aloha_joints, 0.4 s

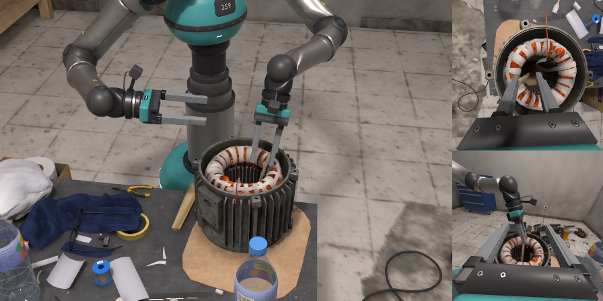R joints -35 34 35 118 -56 64 -77, 304 -233 368, 59 80 -11, 80 -59 -1, 80. L joints 56 13 -78 94 -127 74 36, 388 -113 220, 16 -34 -93, -66 -73 16, 36. Torso joints 117. Camera 1127 -777 1000, -64 48 -61, 60 80 0
[0.984, 0.233, -1.365, 1.649, -2.210, 1.283, 0.632, 0.44, -0.604, 0.589, 0.604, 2.064, -0.978, 1.114, -1.349, 0.99, 0.117]

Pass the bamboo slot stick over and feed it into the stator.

[1.077, 0.283, -1.288, 1.782, -2.108, 1.411, 0.675, 0.97, -0.604, 0.589, 0.604, 2.064, -0.978, 1.114, -1.349, 0.99, 0.117]
